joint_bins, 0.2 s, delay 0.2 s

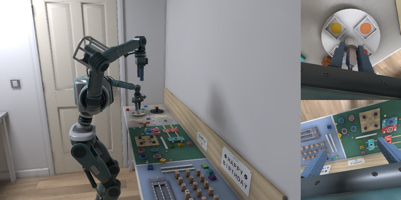R joints -9 140 45 95 -36 106 -142, 332 -251 1313, 0 0 -100, 0 100 0, 110. L joints 49 80 -62 92 82 -77 134, 403 493 864, 1 1 -100, -84 -53 -1, 27. Torso joints 408. Base. Camera 156 -1582 1551, 17 95 -27, 98 -18 0

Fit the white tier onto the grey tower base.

128 128 128 128 128 128 128 255 128 128 128 128 128 128 128 104 128 128 128 128
